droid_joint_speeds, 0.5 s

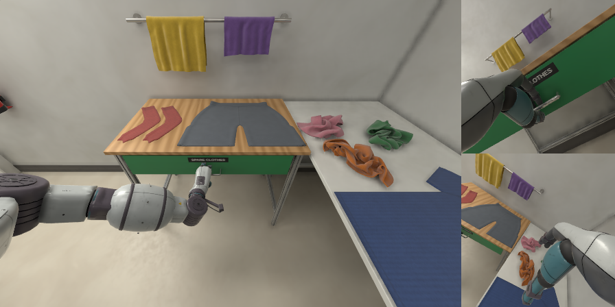R joints 42 115 25 106 111 -81 25, 553 -460 717, 0 0 -100, 100 0 0, 119, tips 21 -14 152, 30 130 154, 6 130 155. L joints 97 40 -113 105 -30 -75 118, 782 114 34, 70 0 -71, -71 0 -70, 15, tips 21 -40 153, 30 -76 154, 6 -75 154. Torso joints 383. Base. Head 0 42. Camera 236 0 673, 74 0 -67, 0 -100 0

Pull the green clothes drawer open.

[0.00, 0.00, 0.00, 0.00, 0.00, 0.00, 0.00, 0.00, 0.000, 0.000, 0.000, 0.000, 0.000, 0.000, 0.000, 0.000, 0.000, 0.00, 0.00, 0.00, 0.00, 0.00, 0.00, 0.00, 0.96, 0.001, -0.017, -0.004, 0.000, 0.013, -0.002, -0.001, 0.005, -0.001, 0.000, 0.000, 0.000, 0.000, 0.00, 0.00]
